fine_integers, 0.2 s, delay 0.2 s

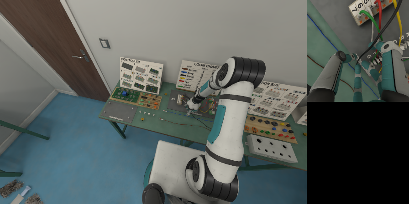R 567 15 905, 9 3 -100, 6 -100 -3, 20, tips 0 -18 146, 53 -17 146, 11 15 146, -11 15 147, -53 -17 146. Base. Camera 12 205 1760, 53 14 -83, 25 -97 0
56709,1493,90526,-31070,-978,-1463,2020,0,-1802,14649,5274,-1701,14650,1063,1452,14647,-1073,1481,14672,-5264,-1714,14634,0,0,0

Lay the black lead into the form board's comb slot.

56716,1542,89809,-31068,-971,-1484,2044,0,-1789,14649,5288,-1704,14663,1001,1414,14601,-1087,1485,14670,-5279,-1717,14648,-8,-1,-2
